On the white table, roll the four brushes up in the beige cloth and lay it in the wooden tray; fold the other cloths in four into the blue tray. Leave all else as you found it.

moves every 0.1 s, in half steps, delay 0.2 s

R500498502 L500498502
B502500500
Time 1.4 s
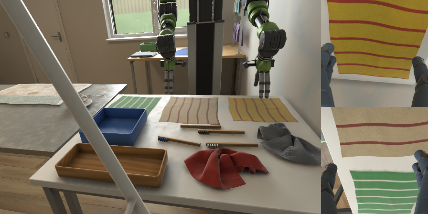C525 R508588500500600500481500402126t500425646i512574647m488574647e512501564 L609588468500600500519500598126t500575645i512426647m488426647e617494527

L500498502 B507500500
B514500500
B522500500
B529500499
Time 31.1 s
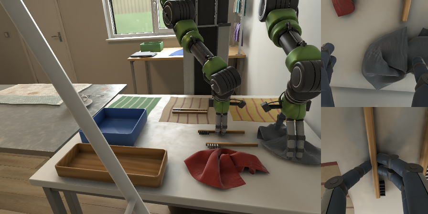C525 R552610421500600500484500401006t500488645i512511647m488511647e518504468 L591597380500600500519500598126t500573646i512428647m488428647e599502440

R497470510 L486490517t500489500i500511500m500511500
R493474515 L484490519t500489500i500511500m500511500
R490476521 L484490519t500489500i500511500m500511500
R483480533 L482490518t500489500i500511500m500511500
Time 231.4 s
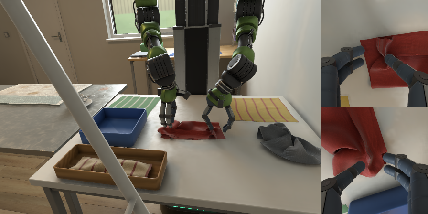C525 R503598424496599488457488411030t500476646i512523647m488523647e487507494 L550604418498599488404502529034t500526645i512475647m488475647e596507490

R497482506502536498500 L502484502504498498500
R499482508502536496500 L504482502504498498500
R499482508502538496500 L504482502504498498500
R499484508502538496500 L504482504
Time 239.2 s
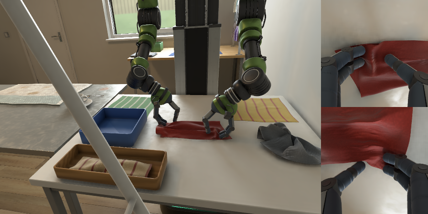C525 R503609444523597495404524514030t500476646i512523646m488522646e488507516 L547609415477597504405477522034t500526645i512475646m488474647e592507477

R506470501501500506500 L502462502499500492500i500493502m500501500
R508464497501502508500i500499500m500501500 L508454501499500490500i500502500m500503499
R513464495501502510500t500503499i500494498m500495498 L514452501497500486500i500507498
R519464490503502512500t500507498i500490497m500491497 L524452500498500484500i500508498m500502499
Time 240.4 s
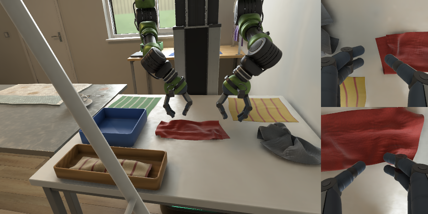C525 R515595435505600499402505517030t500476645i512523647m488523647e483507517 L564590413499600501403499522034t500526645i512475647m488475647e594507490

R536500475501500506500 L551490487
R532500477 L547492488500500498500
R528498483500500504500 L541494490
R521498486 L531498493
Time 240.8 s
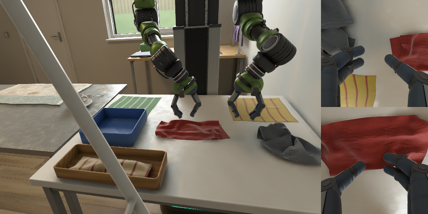C525 R522595430501600500401501517030t500476645i512523647m488523647e484507511 L573589411499600501403499522034t500526645i512475647m488475647e594507489

hold
R504498498500500500500
hold
hold
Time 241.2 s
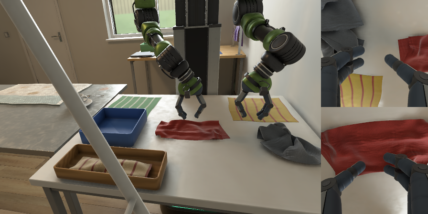C525 R524595428500600500401500517030t500476645i512523647m488523647e484507508 L577588409500600501402500522034t500526645i512475647m488475647e593507488

R498508502t500496500i500504500m500504500
R498518502500502500500t500495500m500505500
R498528502
R498532502
R498536504500502500500
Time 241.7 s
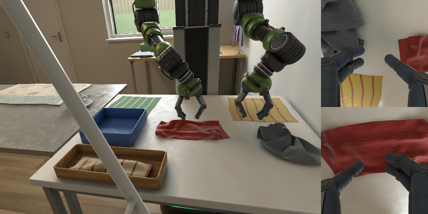C525 R524597428500600500402500518038t500471645i512527647m488527647e484507508 L577588409500600501402500522034t500526645i512475647m488475647e593507488

R498540504500504500500
R498540504
R498538502
R498532502498502500500
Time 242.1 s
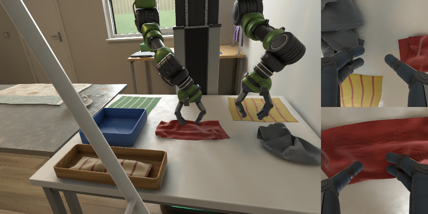C525 R524604428500600501402500519040t500471645i512527647m488528647e485508505 L577588409500600501402500522034t500526645i512475647m488475647e593507488

R498526502
R498516502
R500508502
hold
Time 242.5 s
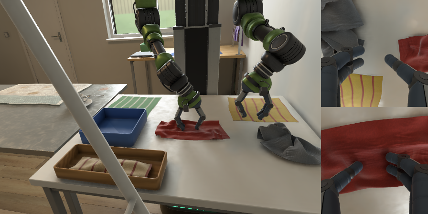C525 R523609428500600500402500520040t500471645i512527647m488528647e486507503 L577588409500600501402500522034t500526645i512475647m488475647e593507488

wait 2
R500500502
R500502502
R500504502
R500506502
R500506502
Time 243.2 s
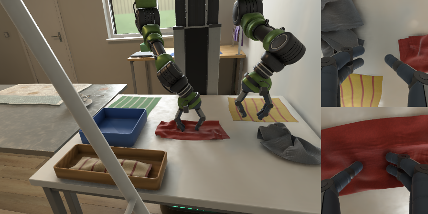C525 R523609428500600500402500520040t500471645i512527647m488528647e486507502 L577588409500600501402500522034t500526645i512475647m488475647e593507488

R500508502
Ri500501500
Ri500501500
R498504502t500505500i500495500m500495500
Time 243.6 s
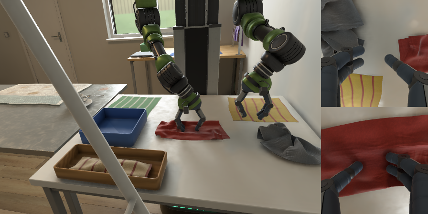C525 R523610428500600500402500520040t500471645i512527647m488528647e486507502 L577588410500600501402500522034t500526645i512475647m488475647e593507488

hold
L500498500
R500504504t500505500i500495500m500495500
Ri500495500m500495500
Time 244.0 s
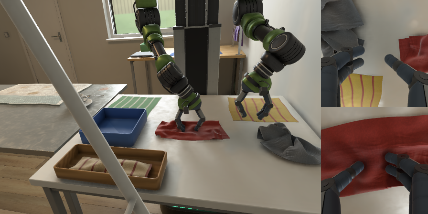C525 R523610428500600500402500520032t500475645i512524646m488524646e486507502 L577588409500600501402500522034t500526645i512475647m488475647e593507488

Rt500504500
Rt500504500i500496500m500496500
Rt500504500i500496500m500496500
Rt500504500i500496500m500496500
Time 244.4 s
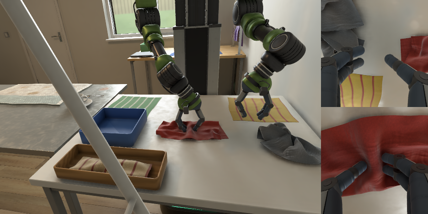C525 R523610428500600500402500520024t500479645i512520646m488520646e486507502 L577588409500600501402500522034t500526645i512475647m488475647e593507488

Rt500504500i500496500m500496500
Rt500504500i500496500m500496500
R500506504t500504500i500496500m500496500
Rt500504500i500496500m500496500
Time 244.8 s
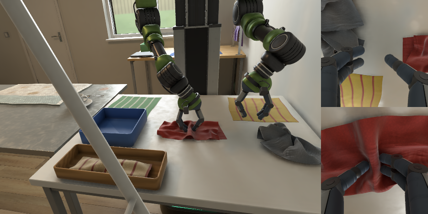C525 R523610428500600500402500520015t500484645i512515646m488516646e486507502 L577588409500600501402500522034t500526645i512475647m488475647e593507488

Rt500504500i500496500m500496500
R498504504t500499500i500495500m500496500
Rm500496500
Ri500495500m500495500
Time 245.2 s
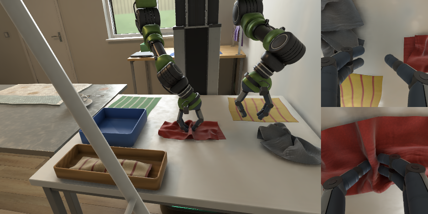C525 R524610428500600499402500520009t500486645i512513647m488512646e486507502 L577588409500600501402500522034t500526645i512475647m488475647e593507488

Ri500495500m500495500
Ri500495500m500495500
Rt500500501i500494500m500495500
Ri500499500m500495500
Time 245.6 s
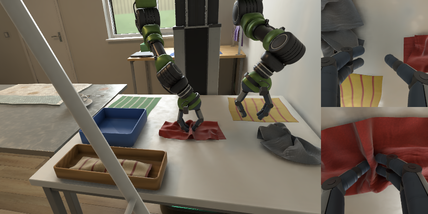C525 R523610428500600500402500520008t500483645i512509647m488508647e486507502 L577588409500600501402500522034t500526645i512475647m488475647e593507488

Rm500494500
R500504504t500505498i500495498m500496498
Rt500515494i500487495m500490495
Rt500523489i500481491m500484491
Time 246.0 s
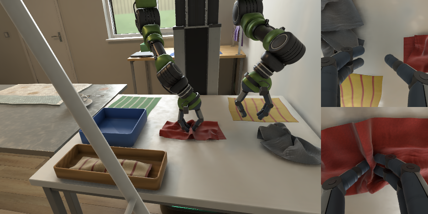C525 R523610428500600500402500520005t500484646i512508647m488503647e486507502 L577588409500600501402500522034t500526645i512475647m488475647e593507488

Rt500524487i500481490m500483490
R500504504t500523488
hold
R500504504
hold
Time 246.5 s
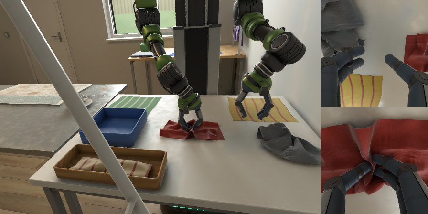C525 R523610428500600500402500520000t500487644i512504646m488503646e486507502 L577588409500600501402500522034t500526645i512475647m488475647e593507488

hold
hold
R500506504
hold
R500504504
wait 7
R500506504
hold
hold
hold
R500492504
R500484504
R500472504
R500464504
R500456504
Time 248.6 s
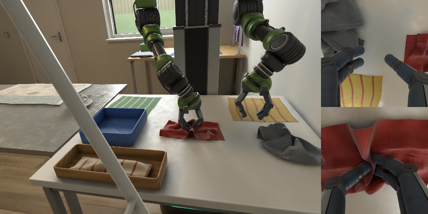C525 R523609428500600500402500520000t500487644i512504646m488503646e486508503 L577588409500600501402500522034t500526645i512475647m488475647e593508488

R500452504
R500448504502502502500
R500446502
R500444502
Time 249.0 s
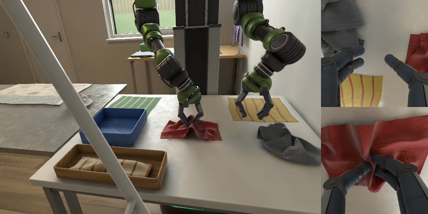C525 R523601429500600500402500520000t500487644i512504646m488503646e484508507 L577588409500600501402500522034t500526645i512475647m488475647e593507488

R498442500500498500500
R496442500
R494444499
R492446501
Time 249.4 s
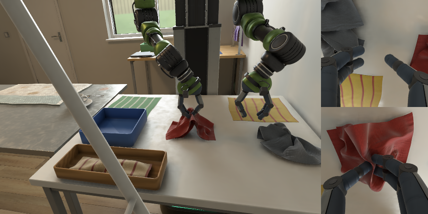C525 R523592429499600500402499520000t500487644i512504646m488503646e483507511 L577588409500600501402500522034t500526645i512475647m488475647e593507488

R490448499
R490452499500498500500
R490458499
R490462499
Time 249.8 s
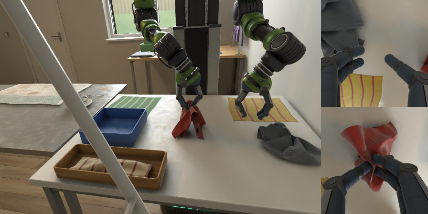C525 R522583428500600500402500520000t500487644i512504646m488503646e483507513 L577588409500600501402500522034t500526645i512475647m488475647e593507488

R492468499
hold
R498490500
hold
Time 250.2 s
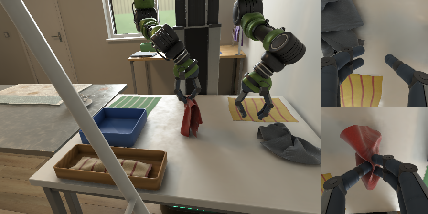C525 R520576428500600500402500519000t500487644i512504646m488503646e483507514 L577588409500600501402500522034t500526645i512475647m488475647e593507488

hold
hold
hold
hold
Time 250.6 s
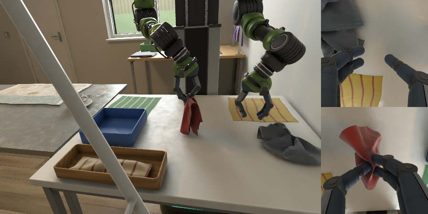C525 R520576428500600500402499519000t500487644i512504646m488503646e483507514 L577588409500600501402500522034t500526645i512475647m488475647e593507488

hold
hold
hold
hold
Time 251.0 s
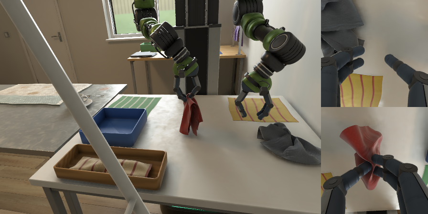C525 R520576428499600500402499519000t500487644i512504646m488503646e483507514 L577588409500600501402500522034t500526645i512475647m488475647e593507488

hold
hold
hold
hold
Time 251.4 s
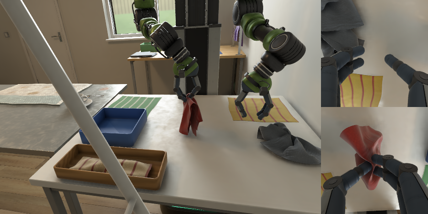C525 R520576428499600500402499519000t500487644i512504646m488503646e483507514 L577588409500600501402500522034t500526645i512475647m488475647e593507488

hold
hold
hold
hold
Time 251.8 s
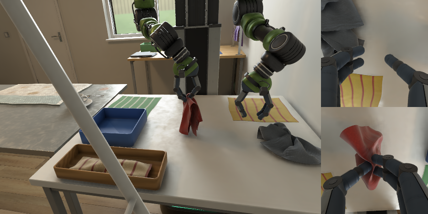C525 R520576428499600500402499519000t500487644i512504646m488503646e483507514 L577588409500600501402500522034t500526645i512475647m488475647e593507488

R490500503
R480500504
R469500505
R465498505
